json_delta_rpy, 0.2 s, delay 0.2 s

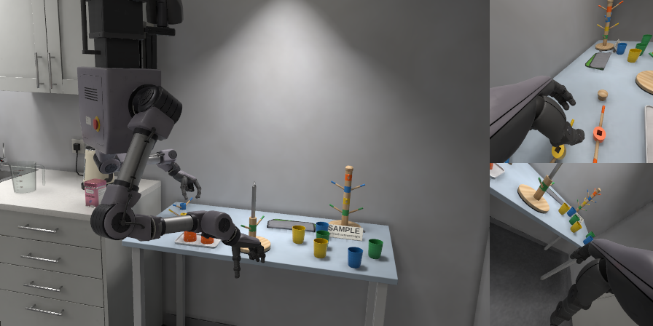R 302 -328 914, 17 -17 -97, 97 22 13, 96, tips 15 -12 123, 26 105 124, 5 106 125, -11 40 66, -27 37 59. L 500 396 935, -4 -44 -90, -100 0 4, 48, tips 15 -15 125, 23 -78 126, 5 -78 125, -11 -40 66, -27 -38 59. Base. Camera -520 -1384 1568, 59 78 -22, 80 -59 3

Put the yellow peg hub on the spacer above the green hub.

{"base": {"forward": -1.1, "left": -2.1, "turn_left": 1.0}}
